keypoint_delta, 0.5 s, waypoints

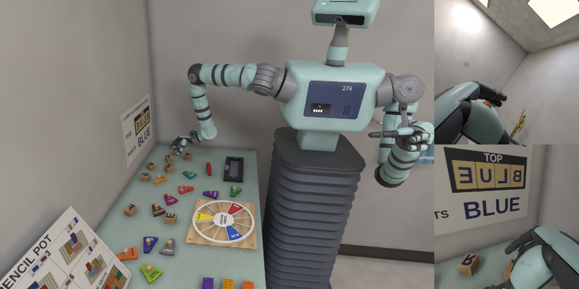R -199 612 1200, -62 69 -37, -57 -8 82, 38, tips 13 5 104, 12 73 106, 6 37 63. L 386 230 532, -98 -4 -22, -22 24 94, 81, tips 13 10 103, 18 -89 104, 3 -89 105. Base. Camera 710, 1 43 90, 100 -3 0

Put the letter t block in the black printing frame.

R467529545515511504520520507t500500500i500499500m500500500 L500500500501500500501500500 B500500500
